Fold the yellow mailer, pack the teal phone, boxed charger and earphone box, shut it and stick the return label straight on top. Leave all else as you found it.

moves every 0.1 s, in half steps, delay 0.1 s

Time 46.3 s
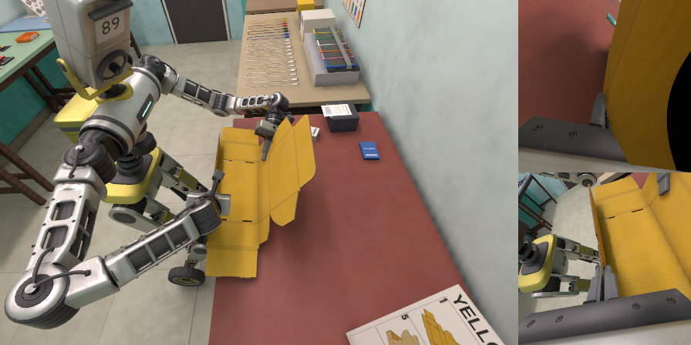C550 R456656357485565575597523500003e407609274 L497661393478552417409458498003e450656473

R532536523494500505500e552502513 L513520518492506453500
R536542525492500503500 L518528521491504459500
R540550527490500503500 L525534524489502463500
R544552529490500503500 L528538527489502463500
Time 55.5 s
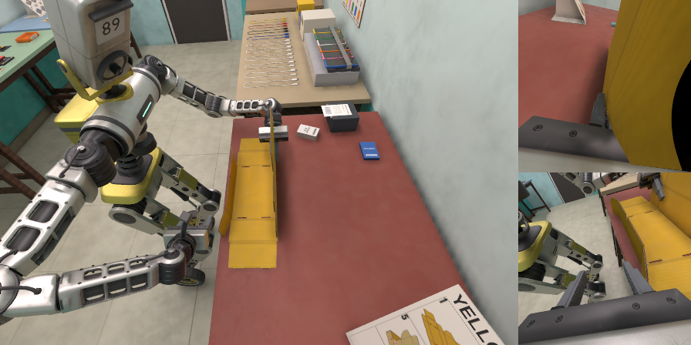C550 R444668340502549587600501497065e380607273 L505672401499547412400505503003e441662479

R531548481526500498500
R554520492510500497500
R564504502e561510504
R567500509e563504507 L500500500
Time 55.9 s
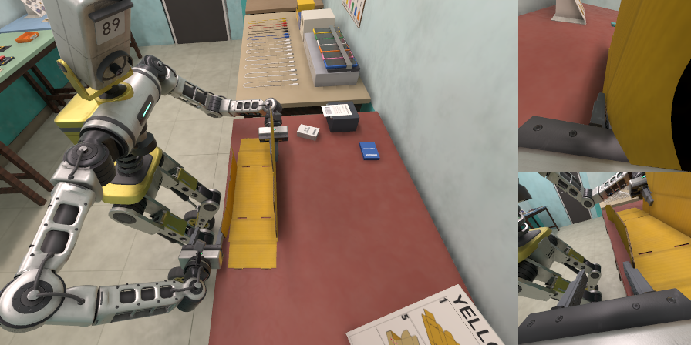C550 R452677336503534594600500497065e395611272 L505672401499547412400505503003e441662479

R564500519
R559502528
R547500542
R535500556
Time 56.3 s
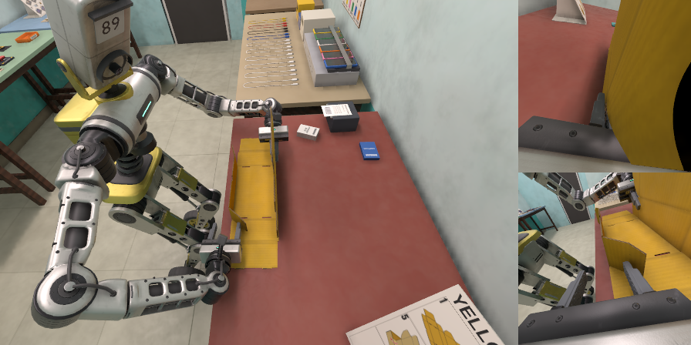C550 R465677341503534594600500497065e408612274 L505672401500547412400505503003e441662479

R514498565
R499498561
R493500540
hold
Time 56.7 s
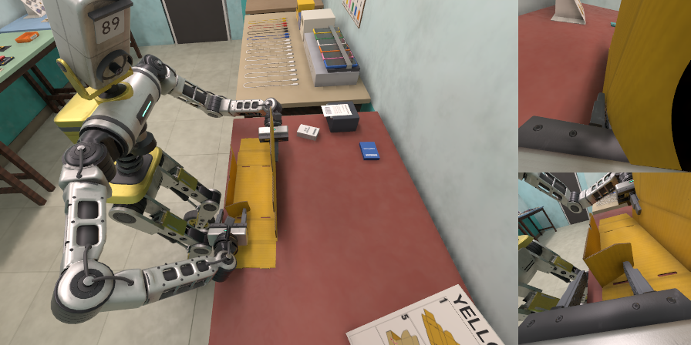C550 R467677354503534594600500497066e415614276 L505672401499547412400505504003e441662479

hold
hold
hold
R498500501500500500460
R498500501500500500460
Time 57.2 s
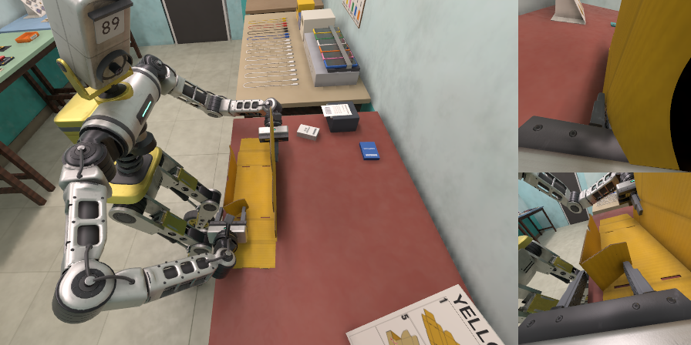C550 R467677354503534594600500497066e415614276 L505672401499547412400505504003e441662479

R498500501500500500460
R498502501500500500469
R497502502
hold
